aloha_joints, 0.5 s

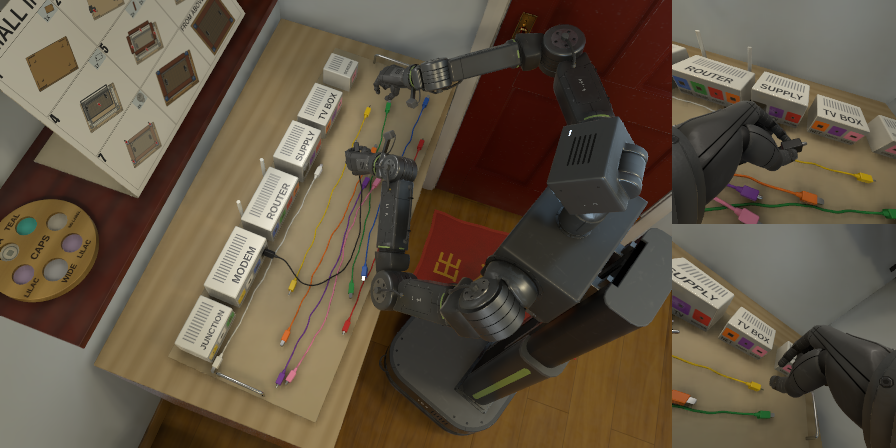R joints 91 48 -103 99 -134 48 -115, 624 -190 180, 17 2 -99, 98 12 17, 8, tips 13 25 104, 13 54 105, 6 37 63, -8 34 55, -18 33 50. L joints 32 6 -48 96 -9 -77 120, 585 -39 119, 48 -60 -64, -66 -72 19, 3, tips 13 -29 104, 13 -50 105, 6 -38 53, -8 -36 47, -18 -35 43. Torso joints 765. Base. Camera 130 630 1397, 25 -33 -91, -76 -65 3
[0.565, 0.101, -0.846, 1.675, -0.160, -1.341, 2.097, 0.04, 0.013, -0.029, 0.104, 0.013, -0.050, 0.105, 0.006, -0.038, 0.053, -0.008, -0.036, 0.047, -0.018, -0.035, 0.043, 1.590, 0.840, -1.804, 1.727, -2.333, 0.845, -2.014, 0.10, 0.013, 0.025, 0.104, 0.013, 0.054, 0.105, 0.006, 0.037, 0.063, -0.008, 0.034, 0.055, -0.018, 0.033, 0.050, 0.765, 0.000, 0.000, 0.000]

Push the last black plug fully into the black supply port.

[0.566, 0.100, -0.848, 1.672, -0.162, -1.341, 2.097, 0.00, 0.015, -0.040, 0.101, 0.015, -0.041, 0.101, 0.006, -0.038, 0.053, -0.008, -0.035, 0.047, -0.018, -0.035, 0.043, 1.589, 0.841, -1.804, 1.726, -2.333, 0.843, -2.016, 0.09, 0.013, 0.025, 0.104, 0.013, 0.054, 0.105, 0.006, 0.037, 0.063, -0.008, 0.034, 0.055, -0.017, 0.033, 0.050, 0.765, 0.004, -0.040, 0.090]
